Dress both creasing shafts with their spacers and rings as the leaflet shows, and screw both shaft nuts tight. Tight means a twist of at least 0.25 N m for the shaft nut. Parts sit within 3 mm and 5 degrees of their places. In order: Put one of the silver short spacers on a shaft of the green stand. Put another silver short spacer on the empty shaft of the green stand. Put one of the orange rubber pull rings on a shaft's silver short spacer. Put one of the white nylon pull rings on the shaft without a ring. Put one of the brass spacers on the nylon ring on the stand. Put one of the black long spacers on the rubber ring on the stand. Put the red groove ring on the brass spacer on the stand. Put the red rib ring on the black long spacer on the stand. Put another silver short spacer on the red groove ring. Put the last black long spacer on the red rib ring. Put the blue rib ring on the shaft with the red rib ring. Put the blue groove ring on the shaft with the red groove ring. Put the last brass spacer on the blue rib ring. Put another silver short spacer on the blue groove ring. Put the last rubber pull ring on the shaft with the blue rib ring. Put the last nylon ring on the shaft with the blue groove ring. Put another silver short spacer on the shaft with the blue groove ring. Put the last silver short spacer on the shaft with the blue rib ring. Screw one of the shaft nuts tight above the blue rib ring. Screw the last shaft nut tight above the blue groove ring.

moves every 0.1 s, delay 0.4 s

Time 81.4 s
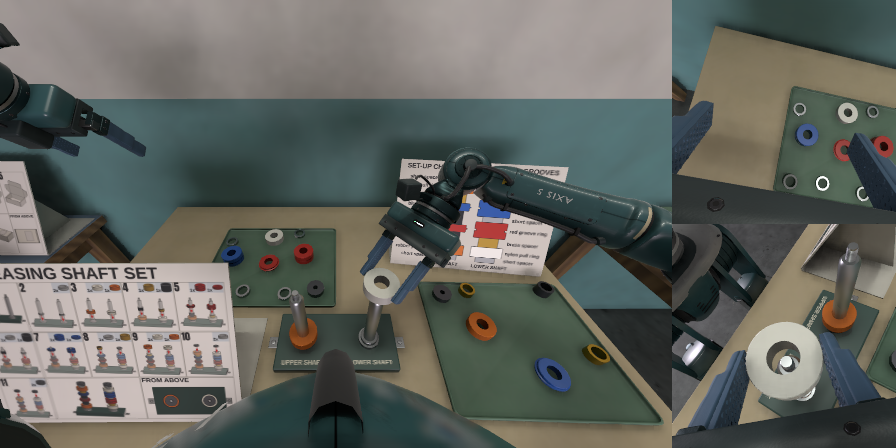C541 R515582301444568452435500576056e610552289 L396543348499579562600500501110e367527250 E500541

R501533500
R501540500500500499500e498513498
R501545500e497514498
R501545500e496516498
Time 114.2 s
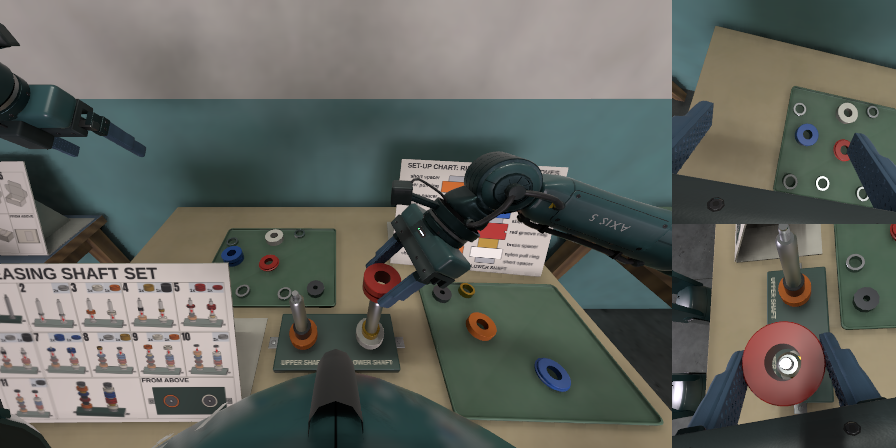C541 R514579302442581489481500598057e615552284 L395543348499579562600500501110e367528250 E500541

R500521500
R500525500
R501533500
R501540500e501512494
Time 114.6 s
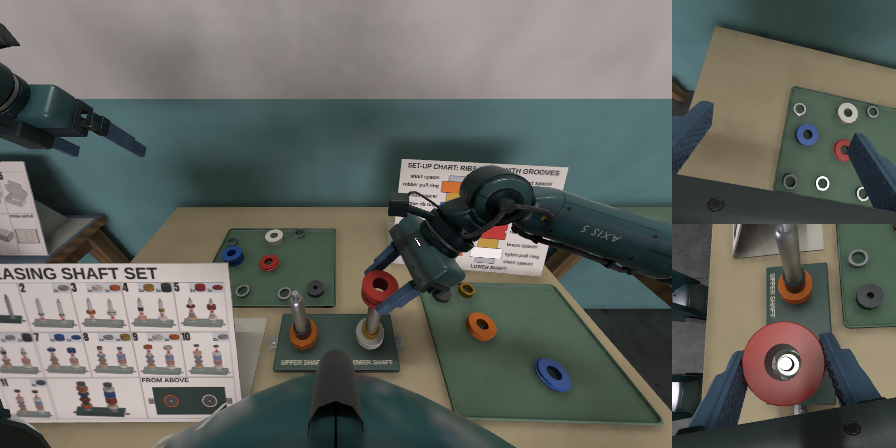C541 R514585301442581489481500598057e616555282 L395543348499579562600500501110e367528250 E500541

R501541500
R501536500
R501527500
R501518500
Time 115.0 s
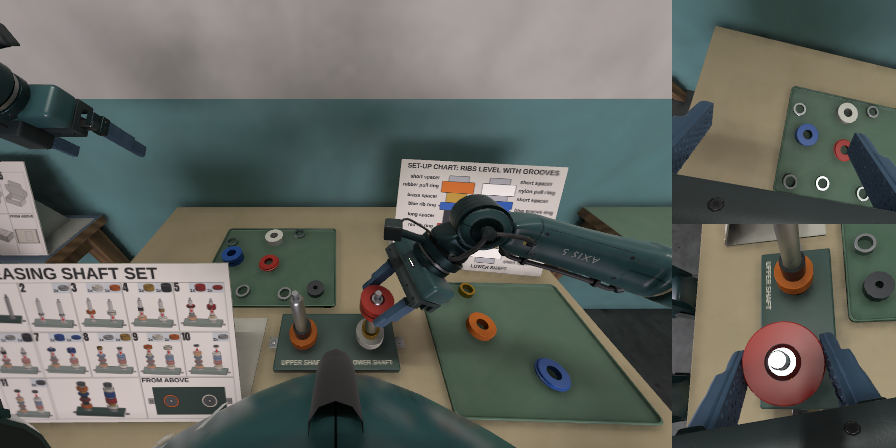C541 R514598301442581489481500598057e616560280 L396543348499579562600500501110e367528250 E500541

R501509500
hold
hold
hold
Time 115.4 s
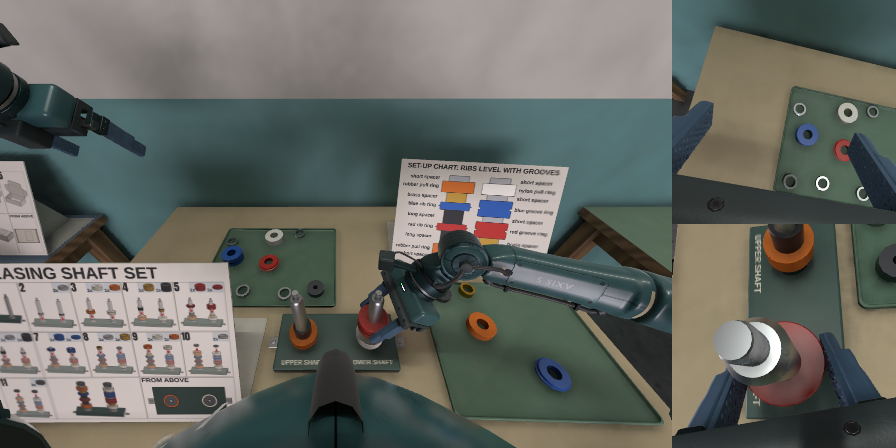C541 R514612301442581489481500598057e615565278 L395543348500579562600500501110e367527250 E500541

R501502500499500499514
R501502500499500499513
hold
hold
R501491500
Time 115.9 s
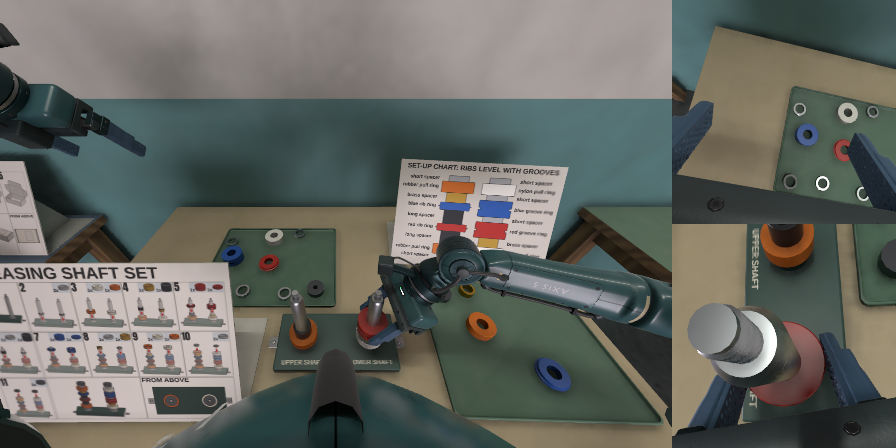C541 R514613301442581489481499598057e615565278 L396543348499579562600500501110e367527250 E500541

R503477501
R504463501
R502453501
R501448500
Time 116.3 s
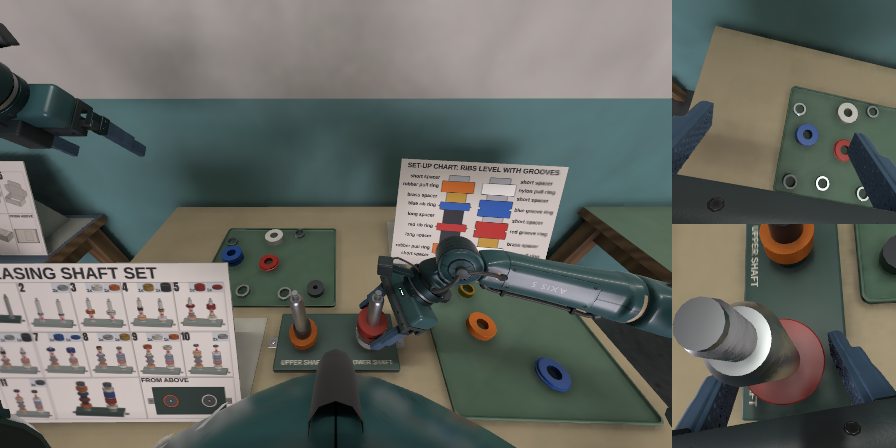C541 R514613301442581489481501598070e615564279 L395543348499579562600500501110e367527250 E500541

R500447500500500501500
R499447502500502500500e499477509
R496447506500507499500e495474513
R492451512500511497500e490475518
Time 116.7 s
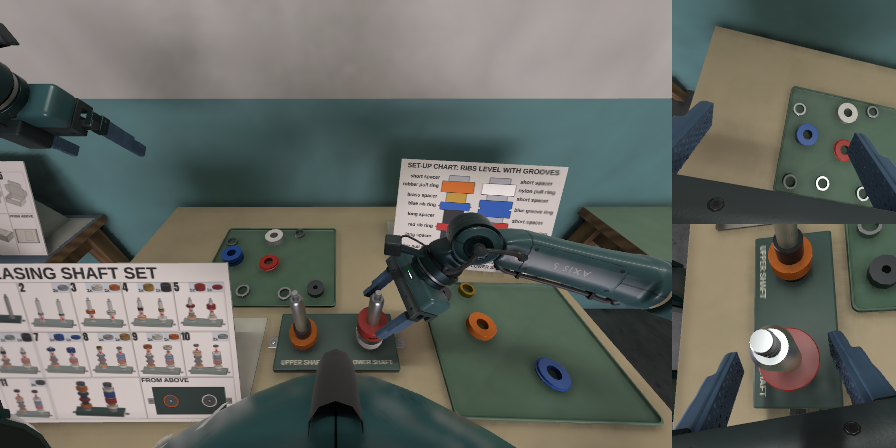C541 R515596302442581489482500598070e617557280 L395543348499579562600500501110e367527250 E500541

R488457519500514495500e482475524
R486465523500516494500e476474526
R485472524500515493500e475475524
R486479522499513494500
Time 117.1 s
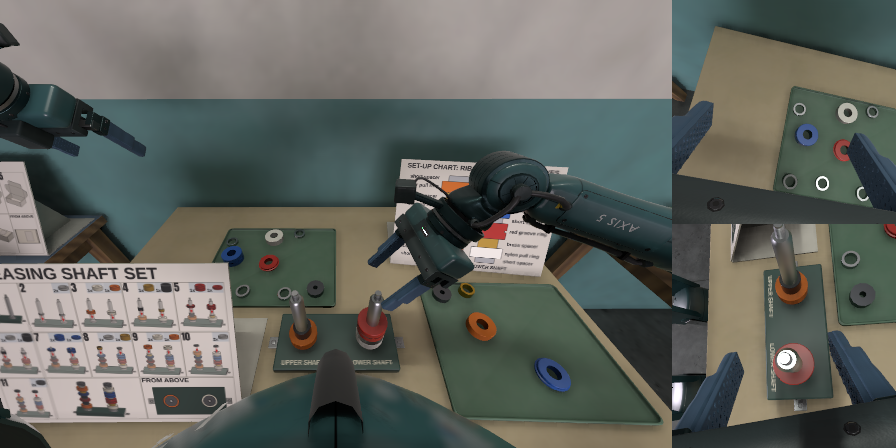C541 R515573303443582494489500599070e614547286 L395543348499579562600500501110e367528250 E500541

R488486519499511495500
R492491513500508496500
hold
R500499501
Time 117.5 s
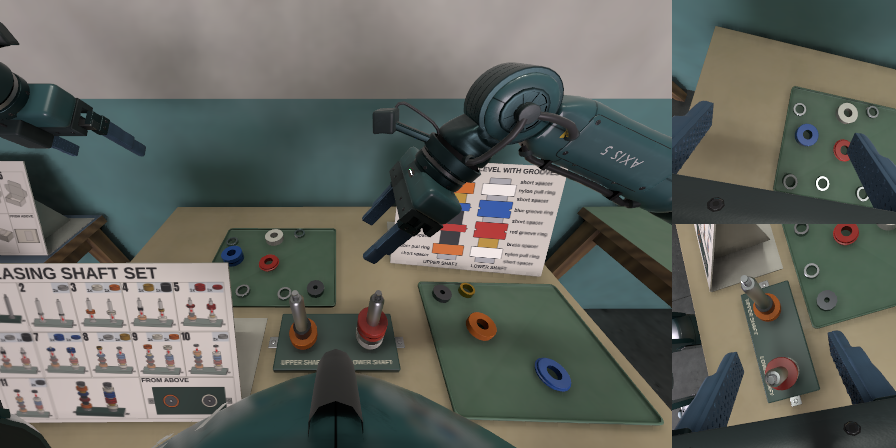C541 R509559313451587505511500599070e604536296 L396543348499579562600500501110e367527250 E500541

hold
hold
B500501500
B500505500
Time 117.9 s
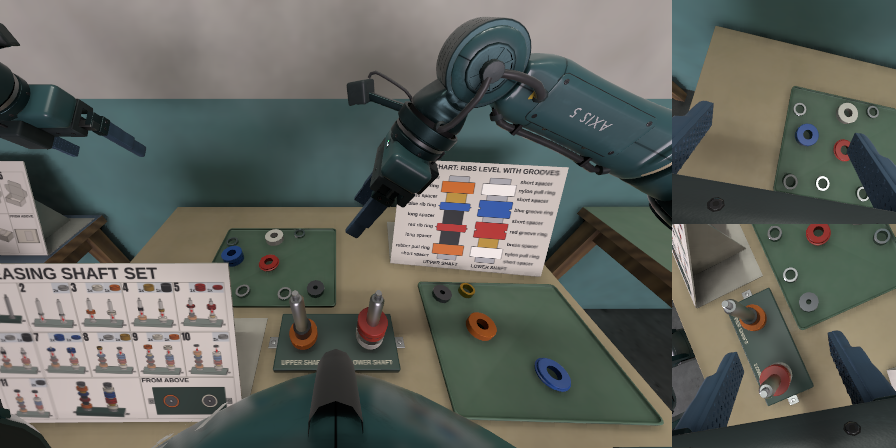C541 R506556317456589509520500598070e600533299 L395543348499579562600500501110e367528250 E500541

B500511500
B500516500
B500521500
B500525500
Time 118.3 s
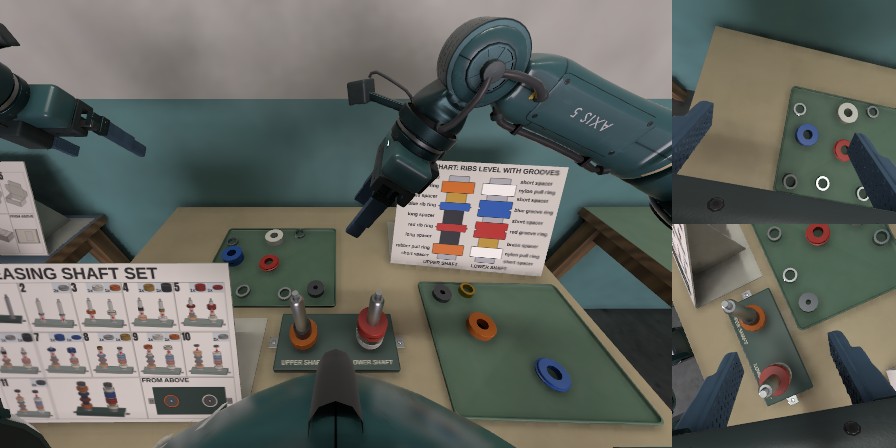C541 R506555317455589509520500598070e599533299 L395543348499579562600500501110e367528250 E500541

B500529500
B500532500
B501534501
B501536501
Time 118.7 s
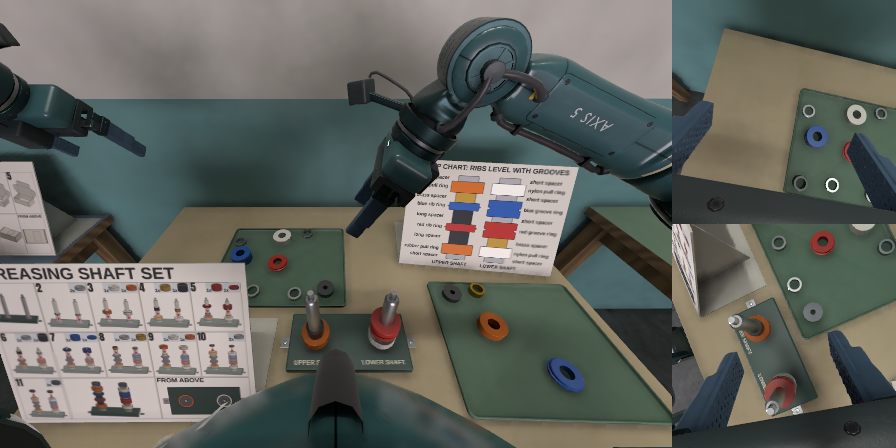C541 R506555317455589509520500598070e599533299 L395543348499579562600500501110e367528250 E500541

B500537500
B500536500
B500535500
B501533500
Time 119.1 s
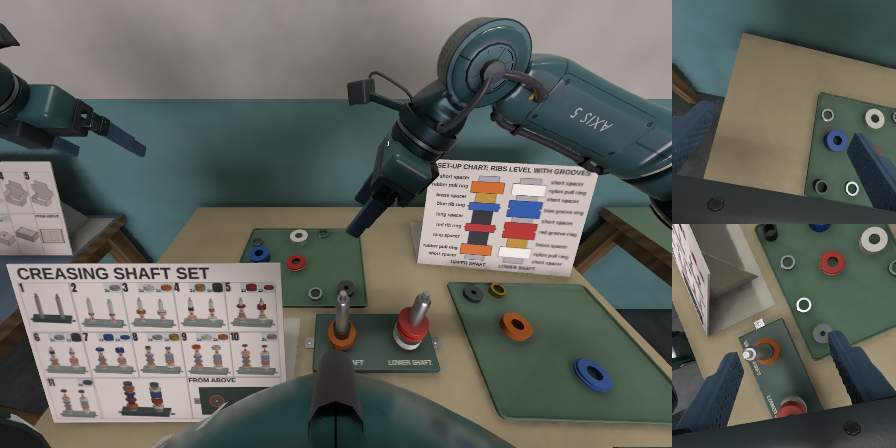C541 R506556317455589509520500598070e600533299 L395543348499579562600500501110e367527250 E500541

B501530500
B500526500
B500521500
B500517500
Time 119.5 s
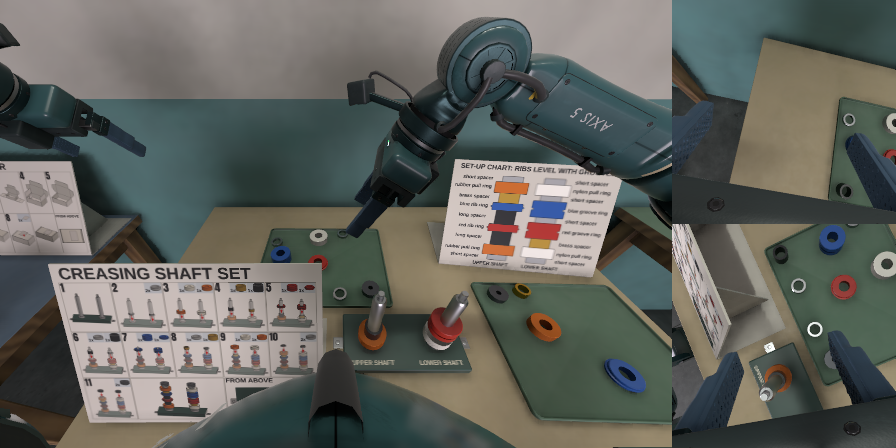C541 R506555317455589509520500598070e600533299 L396543348500579562600500501110e367528250 E500541

B500512500
B500507500
hold
hold
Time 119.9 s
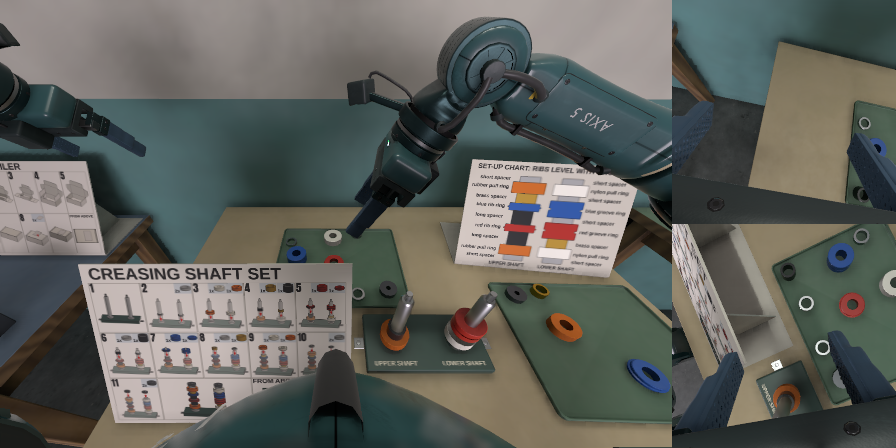C541 R506555317455589509520500598070e600533299 L396543348500579562600500501110e367528250 E500541

hold
hold
hold
R490493507500505500500
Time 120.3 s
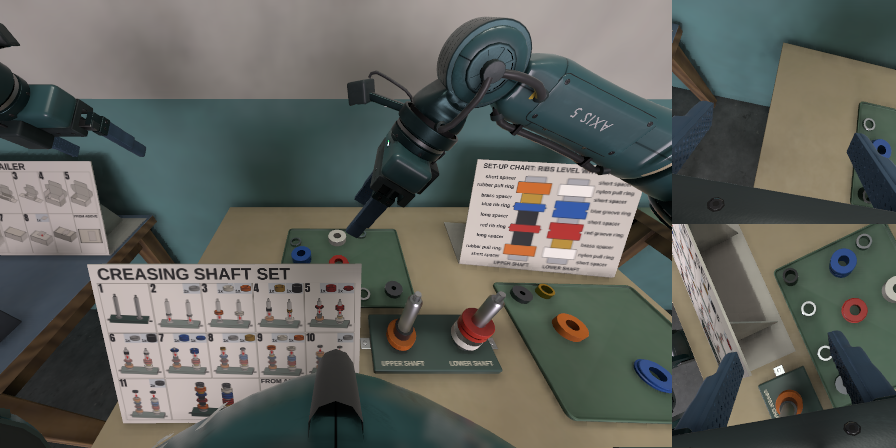C541 R506555317455589509520500598070e600533299 L395543348500579562600500501110e367528250 E500541

R480487515500511500500
R472491522500514499500
R470500525500516498500
R473511525499518498500
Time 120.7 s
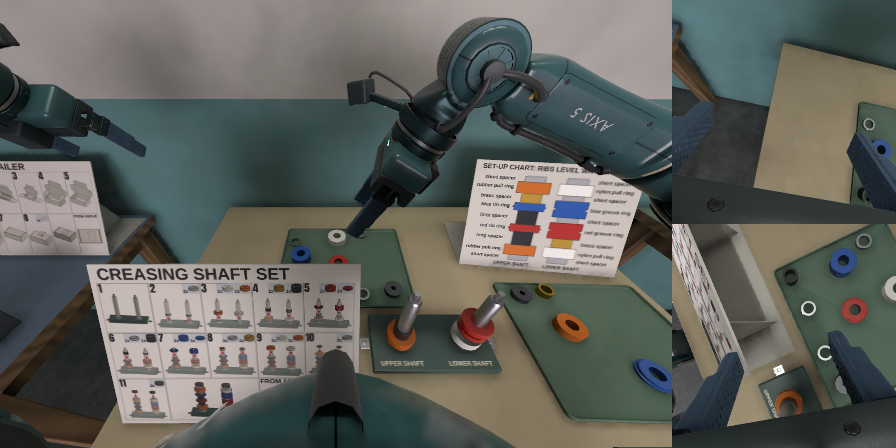C541 R504554318456589510523500597070e598532300 L395543348499579562600500501110e367528250 E500541

R477519523499518498500
R484528519500518499500
R490533516500518499500
R495537515500518500500
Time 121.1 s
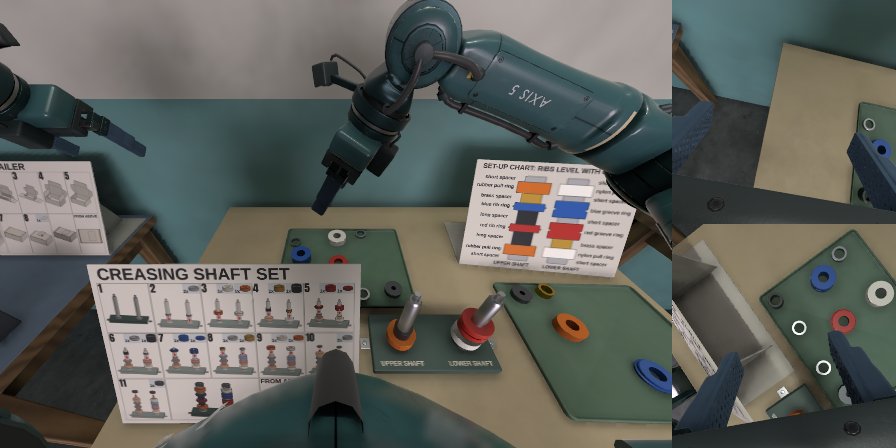C541 R492554328461590519545500590070e584527306 L396543348499579562600500501110e367527250 E500541

R499538516501518501500
R502540516502517502500
R506540517504517502500
R510540519505517503500
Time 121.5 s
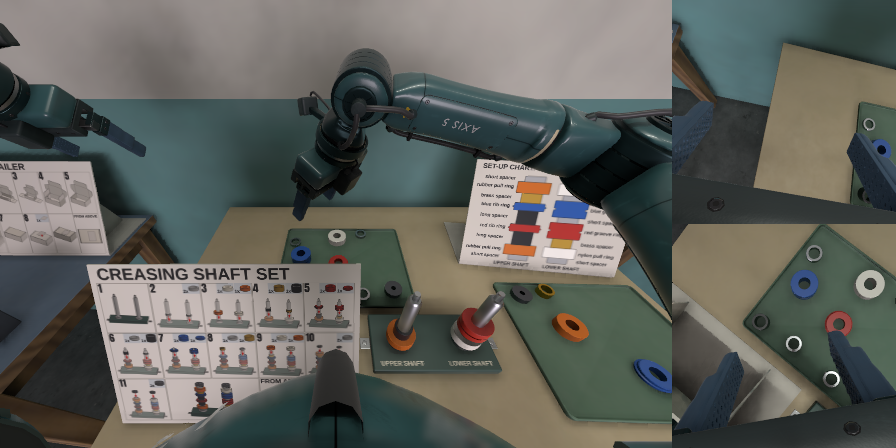C541 R487567336469591528567500574070e577530309 L395543348499579562600500501110e367527250 E500541

R513540522506516504500
R516541525507515504500
R519541526508514503500
R518540523507510502500e507520496
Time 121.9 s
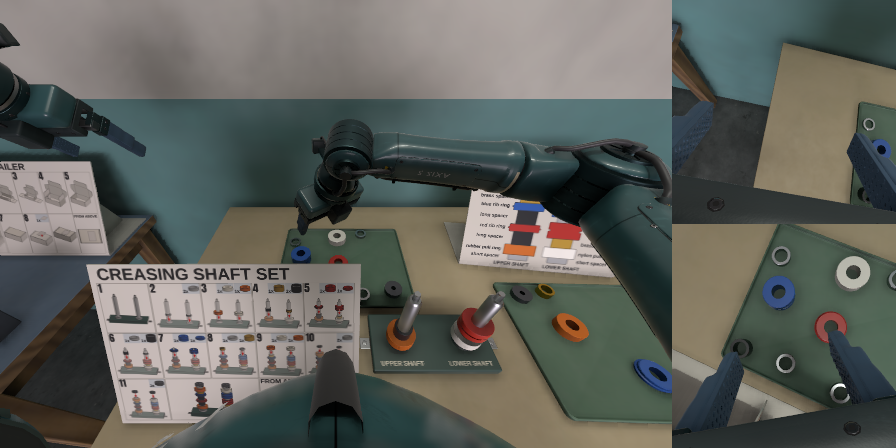C541 R489585343475588539584500554070e577539309 L396543348499579562600500501110e367527250 E500541

R514539518505505502500
R509535512503502501500
R506528506
R502516502
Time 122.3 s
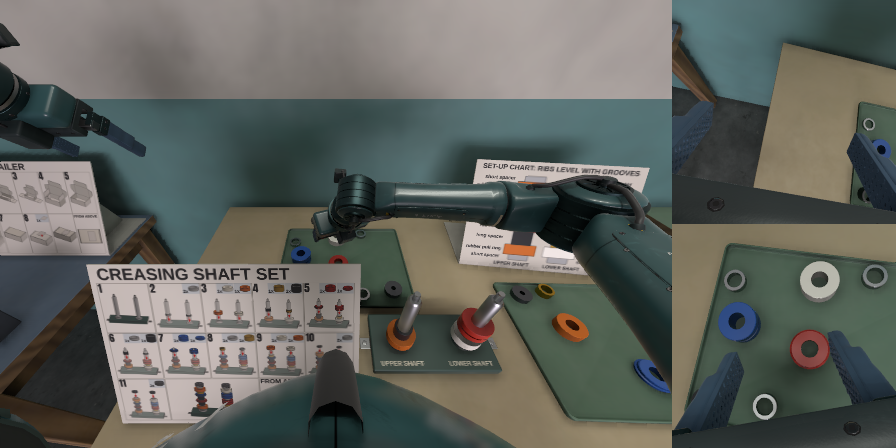C541 R496602354480583552593500537070e580549308 L395543348499579562600500501110e367528250 E500541

hold
hold
hold
hold
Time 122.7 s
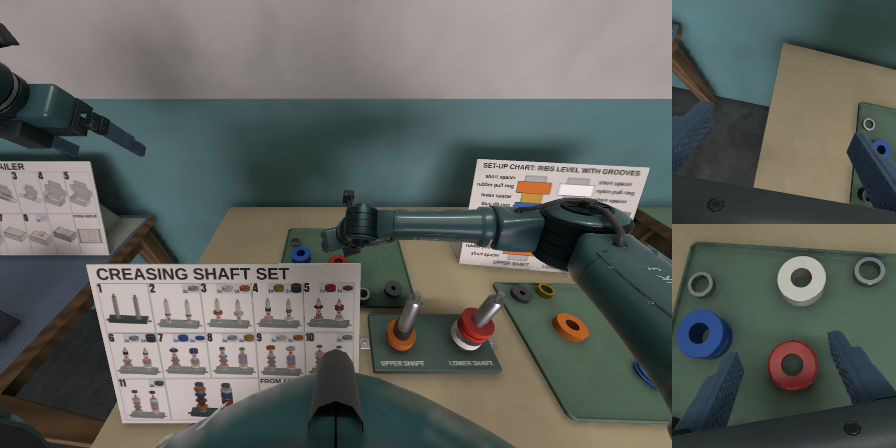C541 R499614358480581555594500535070e581555306 L395543348499579562600500501110e367527250 E500541

R500513501
R500527502
R499533501
R499529501e496514497
R499524500e496510498
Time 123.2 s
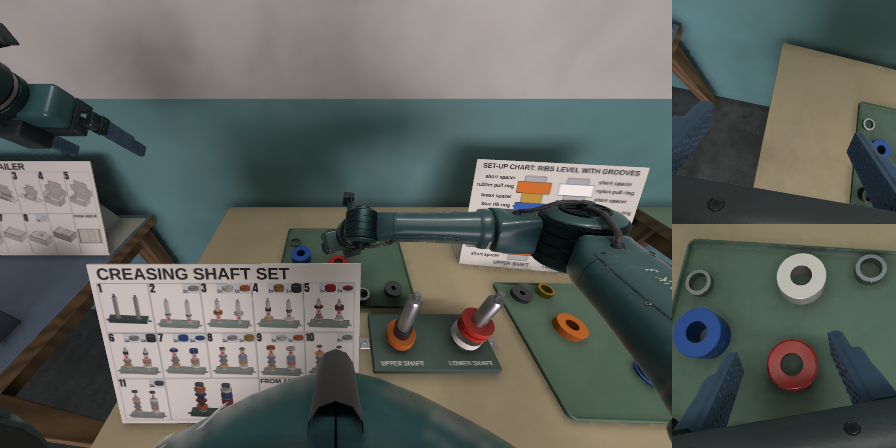C541 R499616358480581555594500535070e580556306 L395543348499579562600500501110e367527250 E500541

R500517500e498507498
R501510500
R500505500
hold
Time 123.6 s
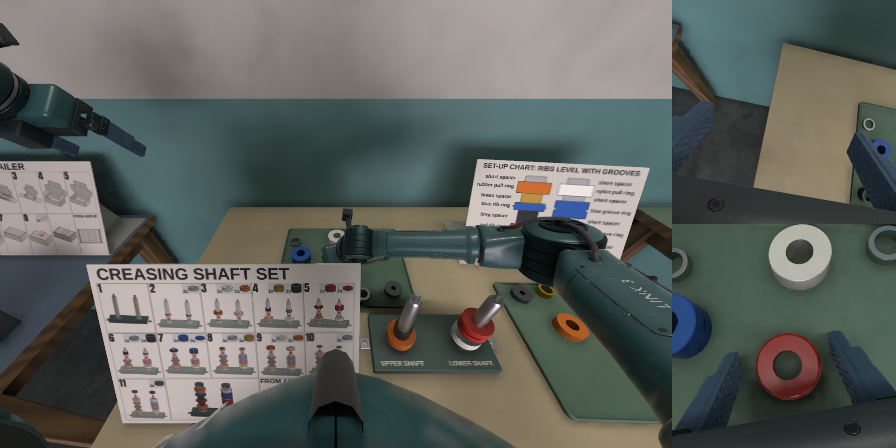C541 R498629358480581555594500535070e578563305 L396543348499579562600500501110e367527250 E500541

R500500500
R500500500501500500477
hold
hold
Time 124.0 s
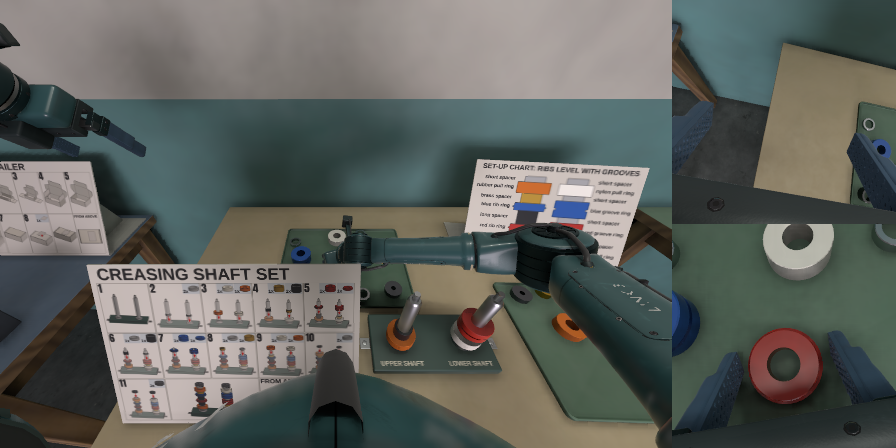C541 R498632358480581555594500535070e577564305 L395543348499579562600500501110e367528250 E500541

hold
R500498500
R500491500
R500482500
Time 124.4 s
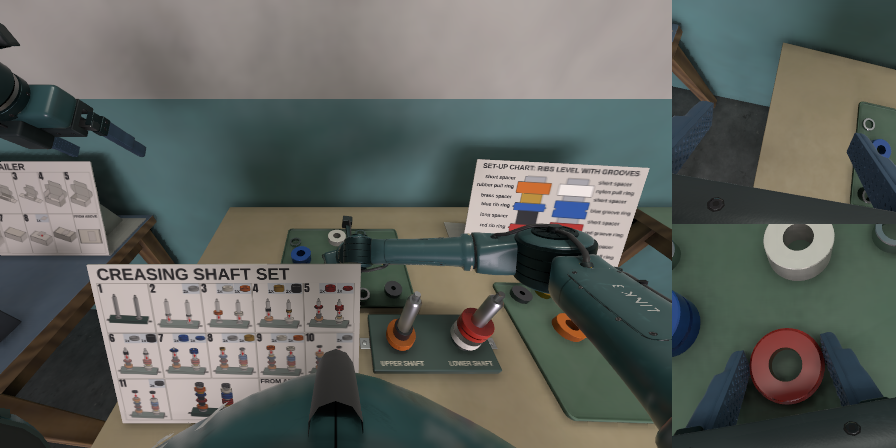C541 R498632358480581556594500535058e577565305 L395543348499579562600500501110e367528250 E500541

R500473499
R500469499
R500469499e505482503
R500475499e504483503
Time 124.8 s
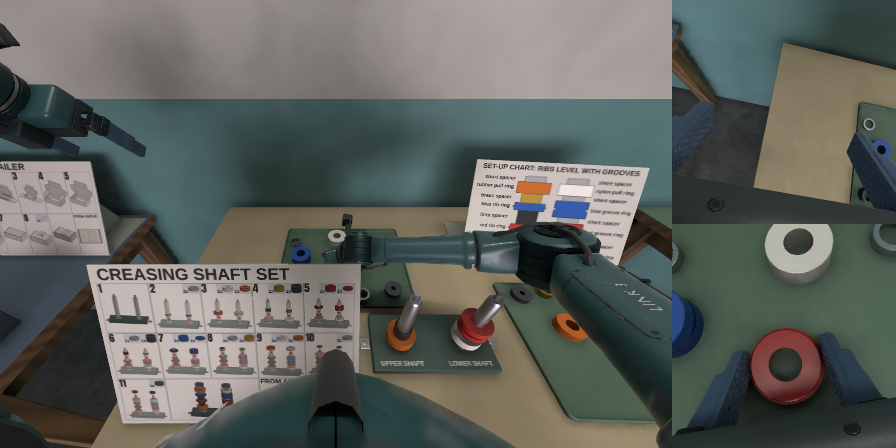C541 R498628358480581556594500535057e578563305 L395543348499579562600500501110e367528250 E500541

R500485499
hold
hold
hold
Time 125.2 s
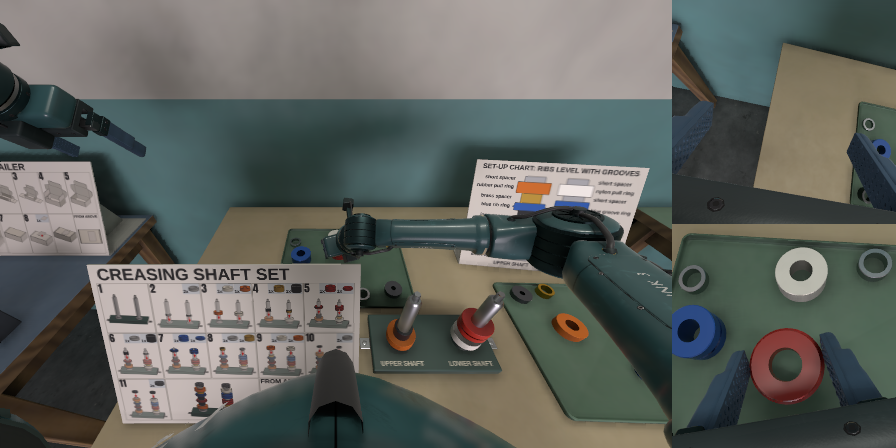C541 R498616358480581556594500535057e580556307 L395543348499579562600500501110e367528250 E500541

hold
R507488495500496501500
R514476489499492501500
R519468483499488500500
R522467478500484500500
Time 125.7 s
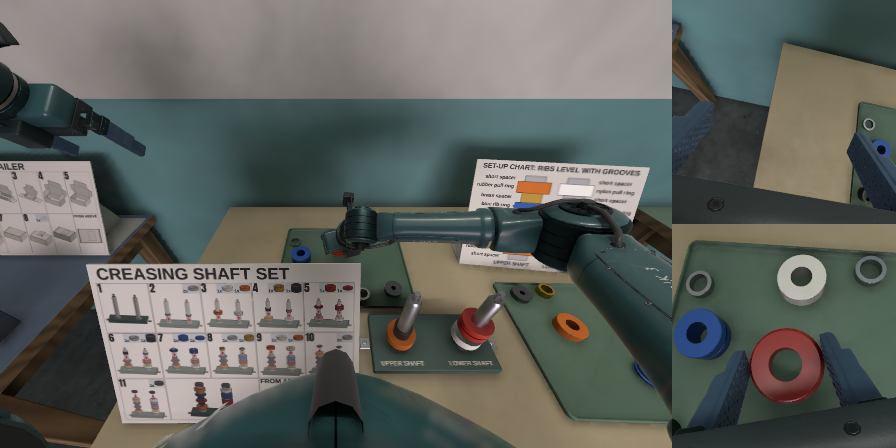C541 R498614358480581556594499535057e581555307 L395543348499579562600500501110e367527250 E500541

R521468475500482500500
R518469474500482500500
R514471473499482500500e529479480
R512472472499482500500
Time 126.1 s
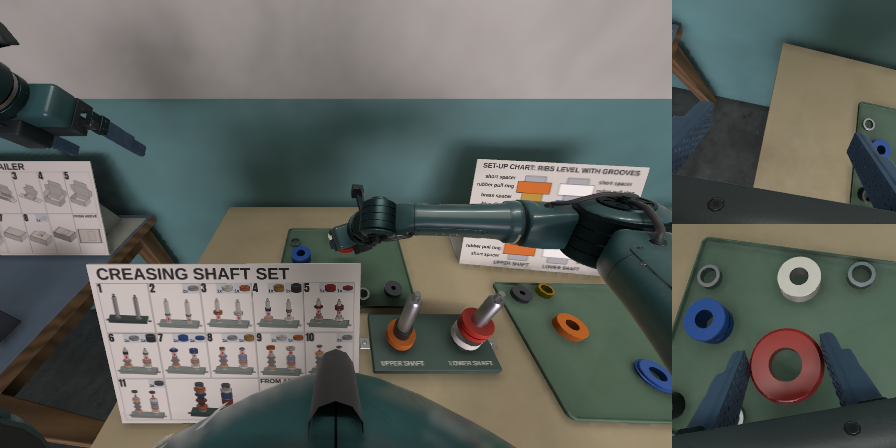C541 R505604352472581552588500548057e594548302 L395543348500579562600500501110e367527250 E500541

R511475471500482500500
R512477470500482500500
R512478468499482501500
R513480465499482501500
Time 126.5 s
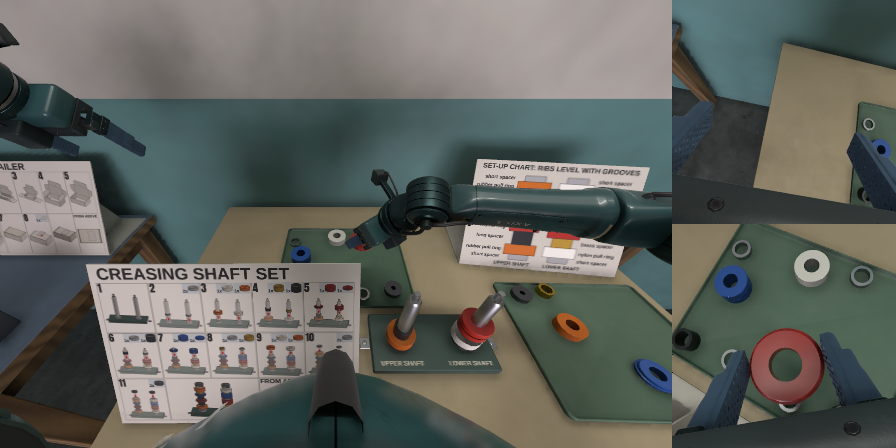C541 R512591341459581543572500569057e608539293 L395543348500579562600500501110e367527250 E500541

R516484462500482500500
R519487460500483500500
R520491459499483500500
R520496460499484500500
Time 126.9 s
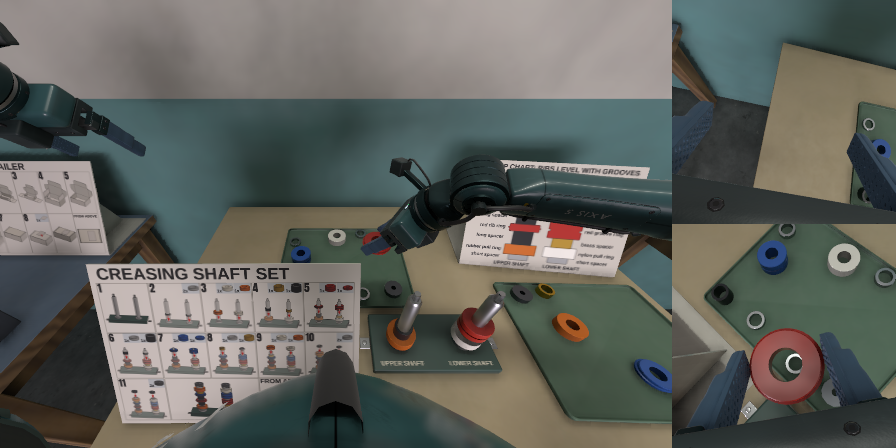C541 R518581327449580530551500586057e618536282 L395543348500579562600500501110e367527250 E500541

R516505468500487500500
R511512478500490500500
R505510488
R502504496499498500500
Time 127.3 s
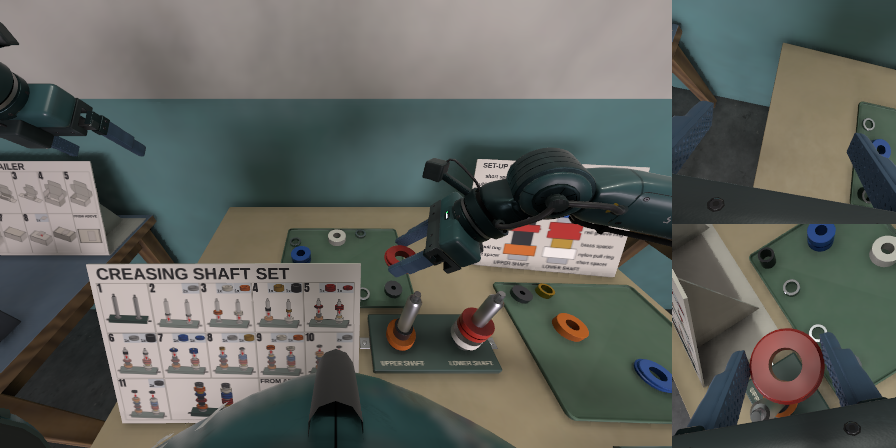C541 R526576310443581517528500596057e627537267 L395543348500579562600500501110e367527250 E500541

hold
hold
R499507500500500499500e499498502
R498515499e499500503
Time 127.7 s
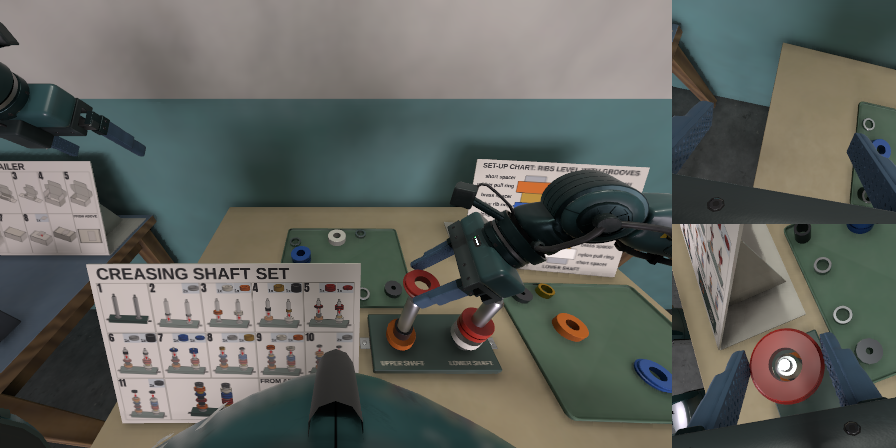C541 R530579302441580510517500599057e629539261 L395543348500579562600500501110e367527250 E500541

R498518499
R499518499
R500520499
R500523500
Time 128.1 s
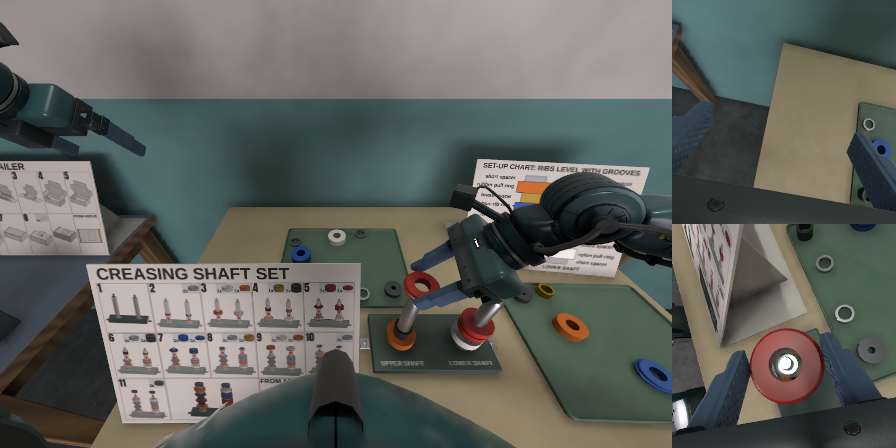C541 R530582302442581509516500599057e629539262 L395543348499579562600500501110e367527250 E500541

R501531500
R501538500
R501539500
R501534500
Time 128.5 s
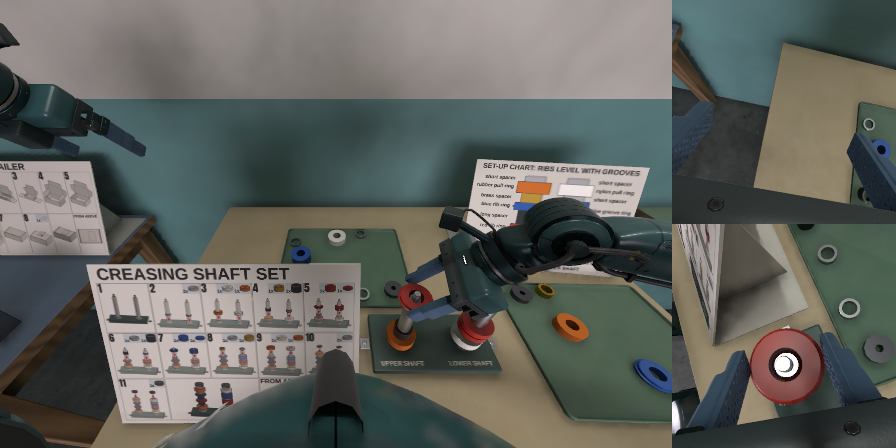C541 R530590302442581509516500599057e629542263 L396543348499579562600500501110e367527250 E500541

R501526500
R501518500500500499500
R501508500e498499504
hold
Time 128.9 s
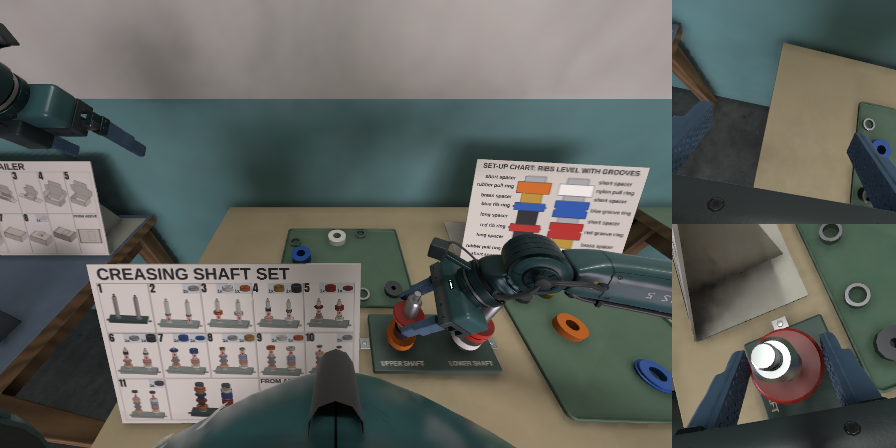C541 R530606302441581509516501599057e628547264 L395543348499579561600500501110e367527250 E500541

hold
hold
R501503500500500499515
R501503500500500499513
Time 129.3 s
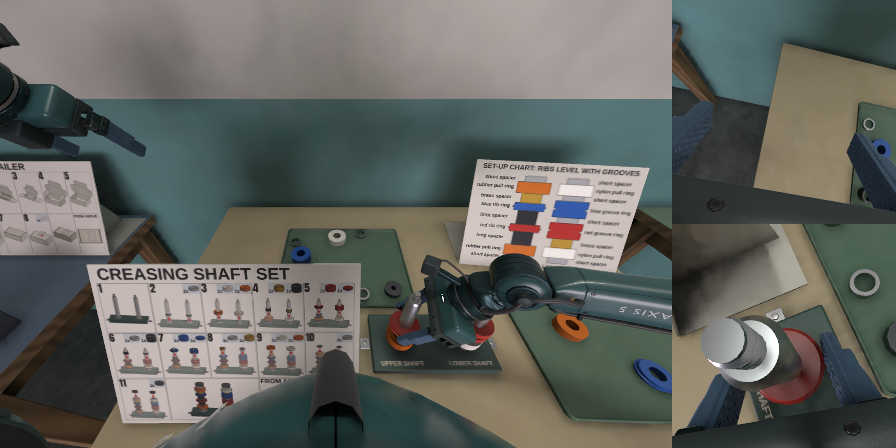C541 R530612302442581510516500599057e627548265 L396543348499579562600500501110e367528250 E500541

hold
hold
R500496500
R502483500
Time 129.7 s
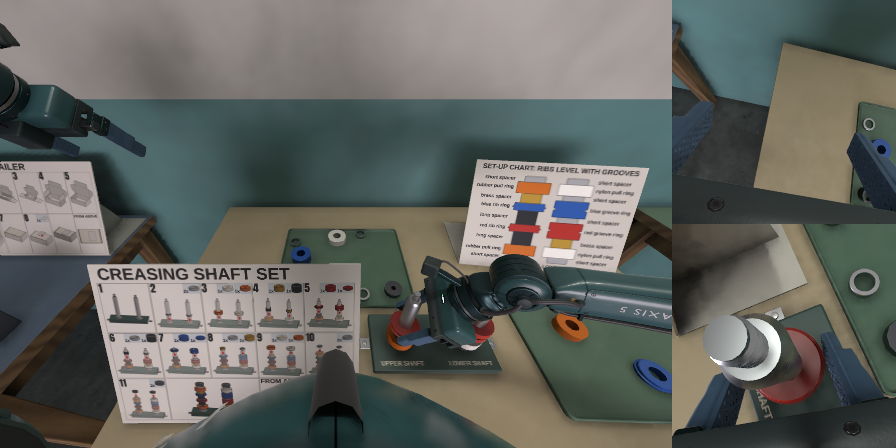C541 R530612302442581510516500599068e627548265 L395543348499579562600500501110e367528250 E500541

R504469500
R503457499
R501450499500500501500
R500446500
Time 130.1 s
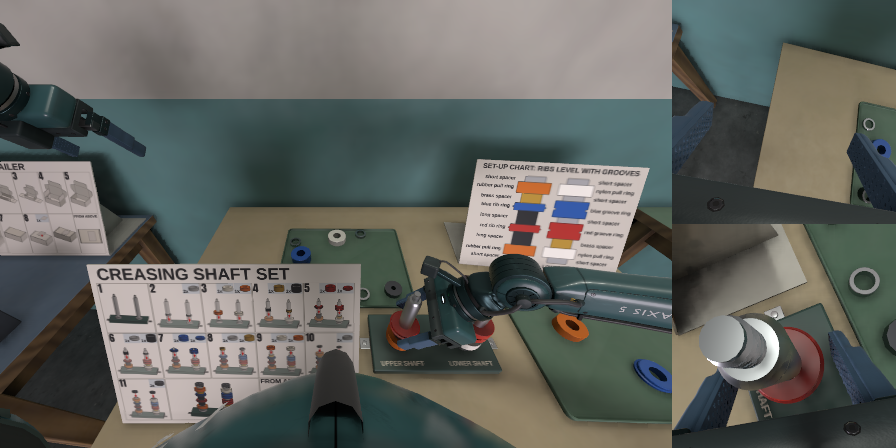C541 R530609302442581509516500599070e628547264 L395543348499579561600500501110e367528250 E500541

R498449502499499501477
R487463513500494502500
R476482524500488504500e484494537
R469499526500485506500e478500543
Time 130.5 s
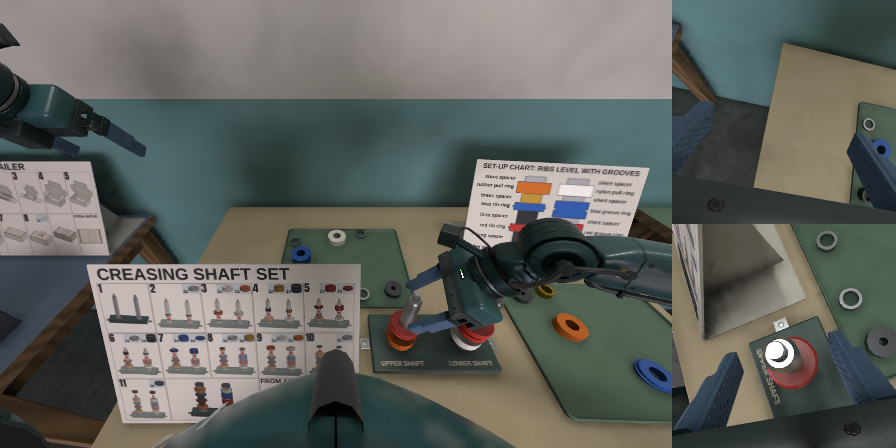C541 R531589301442581510516499599070e630541260 L395543348499579562600500501110e367528250 E500541

R467512523500484507500e477507540
R466522521500483506500
R465527522500483503500
R463531522500484500500
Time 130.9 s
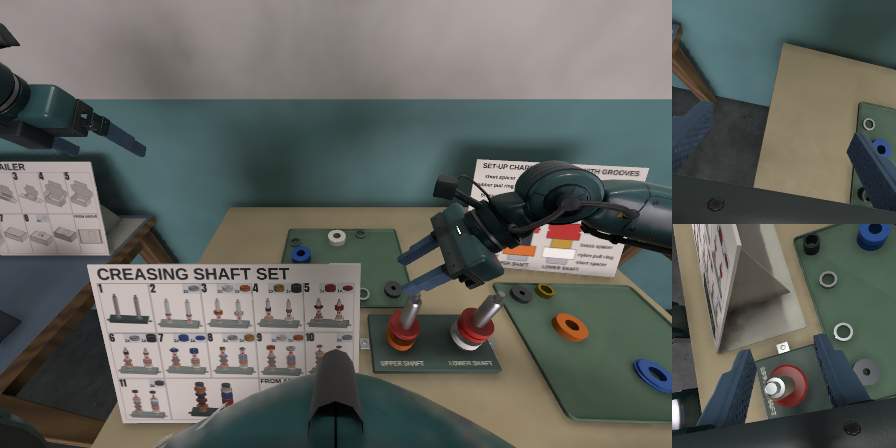C541 R523579309437578500501500600047e624539273 L396543348499579561600500501110e367528250 E500541

R464532522501486498500
R466533522502487496500
R467533522503487495500
R469534521503488495500
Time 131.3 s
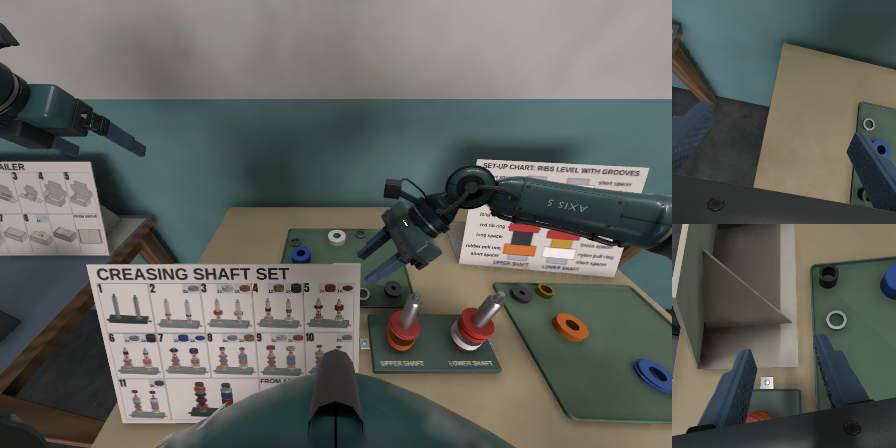C541 R507590318435574483476501597047e609545292 L395543348499579561600500501110e367527250 E500541

R472534519502490495500
R480532514502493496500
R487527509502495498500
R495515505501497499500
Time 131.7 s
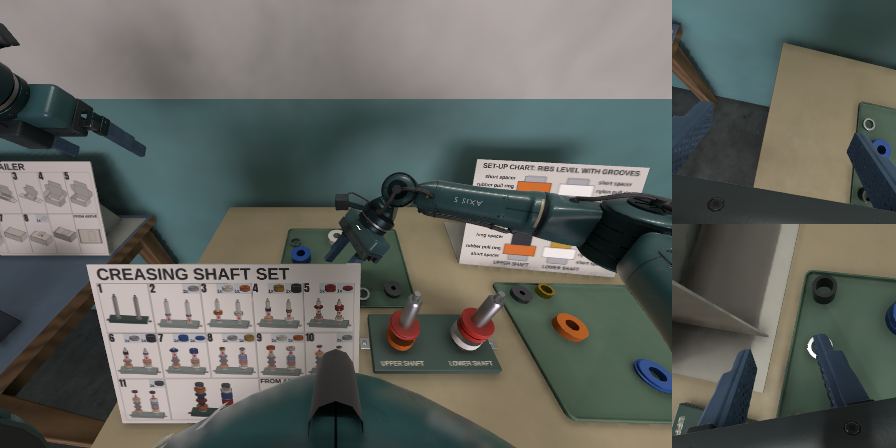C541 R492604327444579473457500590047e588552304 L396543348499579561600500501110e367527250 E500541

R499505502
hold
hold
R500500500
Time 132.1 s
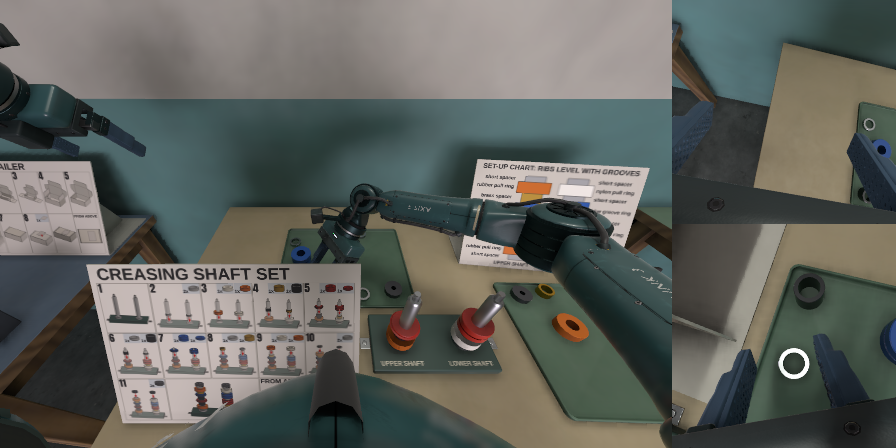C541 R486615332450581469449501586047e576557308 L395543348499579561600500501110e367527250 E500541

R500502500
R500513499
R499526499
R499531499
R499529499501500500500
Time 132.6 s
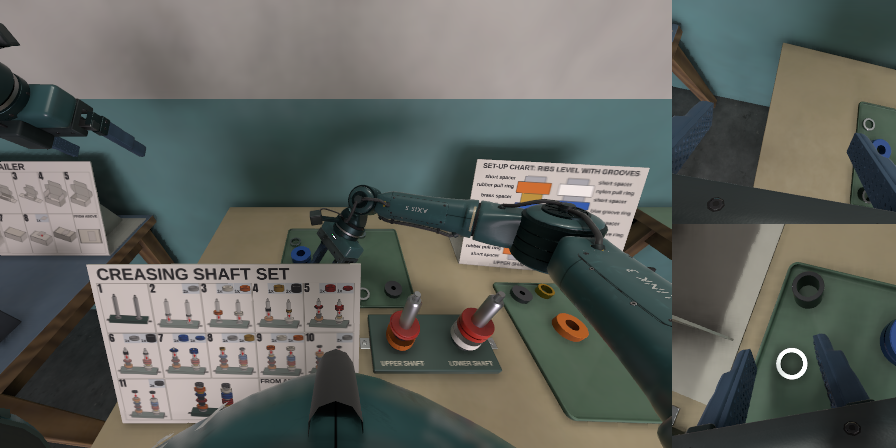C541 R486615332450581470449500586047e576557308 L395543348499579562600500501110e367527250 E500541

R500524499
R500517500
R500510500
R500505500
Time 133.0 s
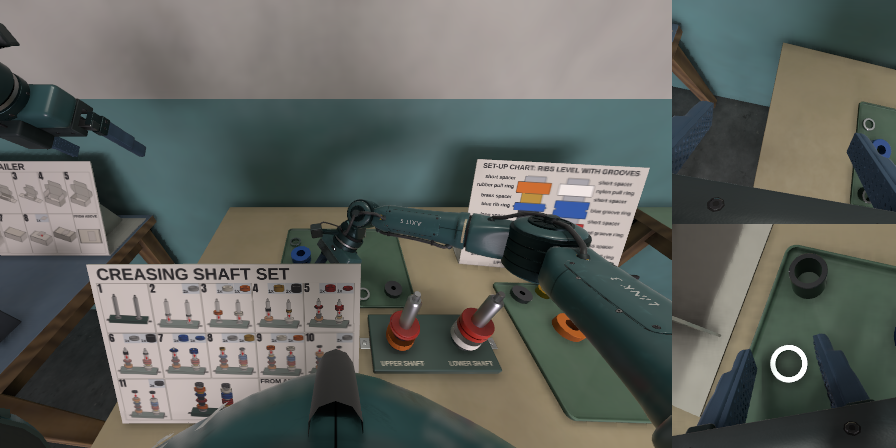C541 R485627331450581470449500586047e573563306 L395543348499579561600500501110e367528250 E500541

hold
hold
R500500500500500500476
hold
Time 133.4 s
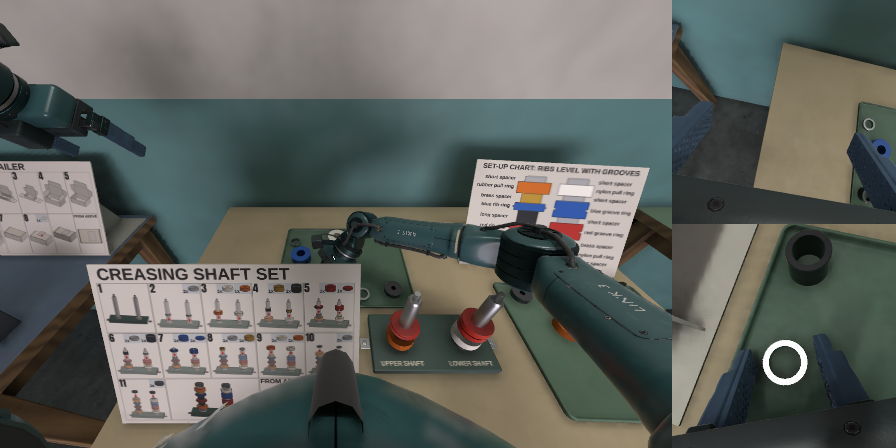C541 R485632331450581470449500586047e572566306 L395543348499579562600500501110e367528250 E500541

hold
hold
R500498500
R500491500e502492502
R500482500e505487503
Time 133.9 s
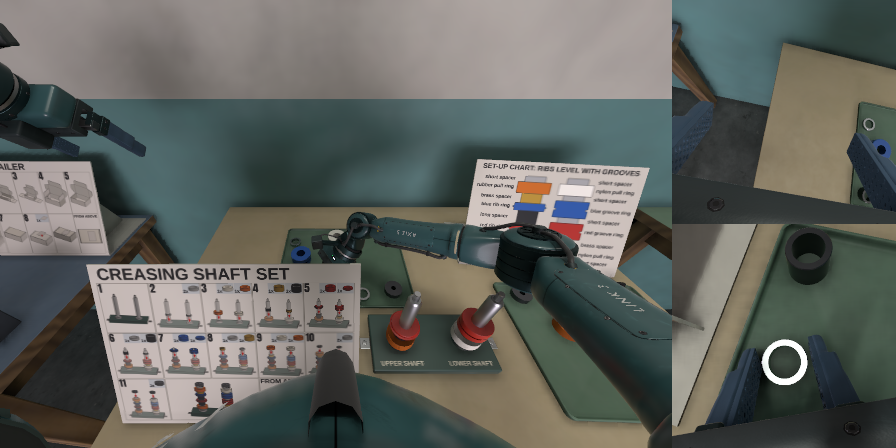C541 R485632331449581470449500586034e572566306 L395543348499579562600500501110e367528250 E500541

R500474500
R500469500
R501469501
R501474501
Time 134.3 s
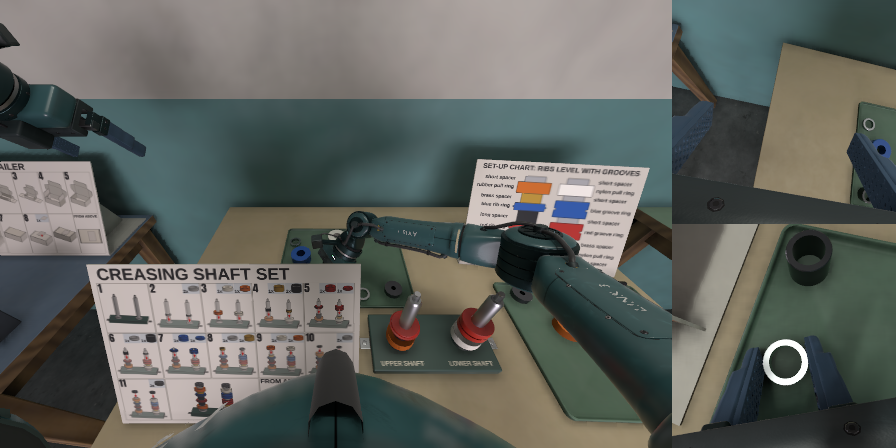C541 R485630331449581471449500586034e573563306 L396543348499579562600500501110e367528250 E500541

R501485500
hold
hold
hold
